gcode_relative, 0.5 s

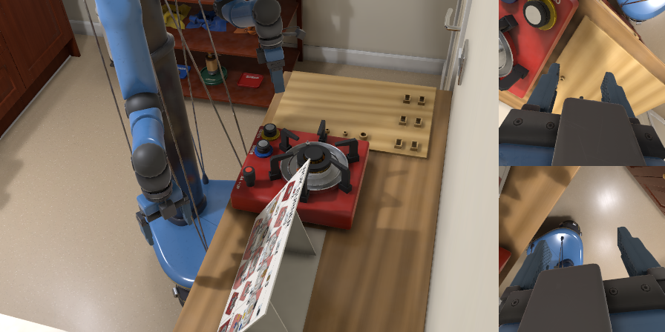R 402 -487 146, 4 -3 -100, -34 -94 2, 94. L 326 84 172, 17 -9 -98, -69 70 -18, 60. Base. Camera 1166 -1031 1259, -46 52 -71, 80 60 -8

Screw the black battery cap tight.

M2
